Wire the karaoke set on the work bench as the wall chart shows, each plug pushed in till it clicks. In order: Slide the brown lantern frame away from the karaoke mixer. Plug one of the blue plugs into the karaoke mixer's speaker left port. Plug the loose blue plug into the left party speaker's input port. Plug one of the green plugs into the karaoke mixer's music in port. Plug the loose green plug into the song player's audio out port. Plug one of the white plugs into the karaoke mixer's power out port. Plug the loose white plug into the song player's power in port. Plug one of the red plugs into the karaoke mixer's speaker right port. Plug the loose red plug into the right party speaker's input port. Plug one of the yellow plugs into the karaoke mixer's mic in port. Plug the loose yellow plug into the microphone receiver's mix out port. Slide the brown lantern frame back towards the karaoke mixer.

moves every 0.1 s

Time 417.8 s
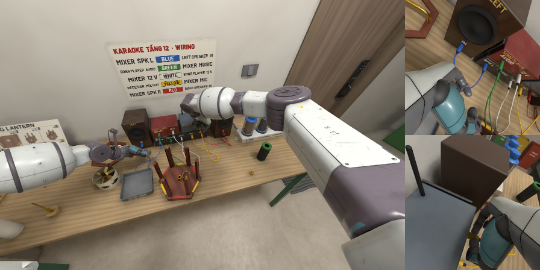C545 R494657418472596508595526518000t524544632i527572635m509556578e566561338 L427654366591540513540429442015t524467633i526417635m509446593e335563255 E500545

Rt499502500
Rm500499501
Rt499501500i500498499
Rt500501499i500499499m500501500
Rt500500499i500501500m500501499
Rt500499500
Ri500501500
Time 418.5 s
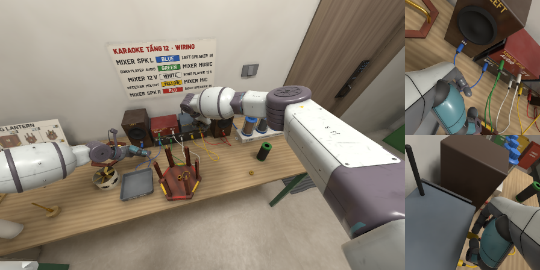C545 R494657417472596508595526518002t524543632i527574635m509557578e566561338 L427654366591540513540429442015t524467633i526417635m509446593e335563255 E500545

Rt500498500i500501500
Rt500496500i499503500
Rt500493500i499508500m500499504
Rt501493501i499509500m500499507
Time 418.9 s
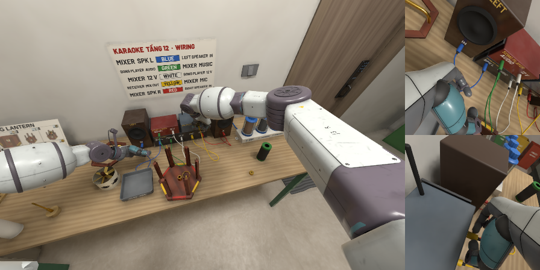C545 R494657417472596508595526518010t524537632i526579635m509556580e566561338 L427654366591540513540429442015t524467633i526417635m509446593e335563255 E500545

Ri499506500m500500507
Rm500500507
Rt500499500m500500507
Ri500499500m499499506
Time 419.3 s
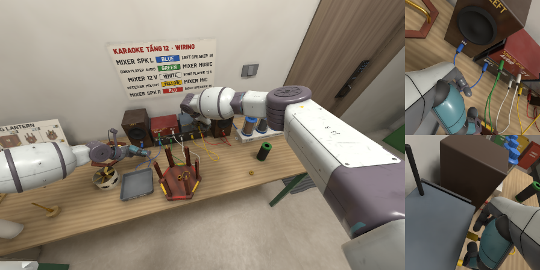C545 R494657417472596508595526518015t524534633i526583635m509555590e566561338 L427654366591540513540429442015t524467633i526417635m509446593e335563256 E500545

Rm499499504
R500499500m500499502
R503493498
R506485494
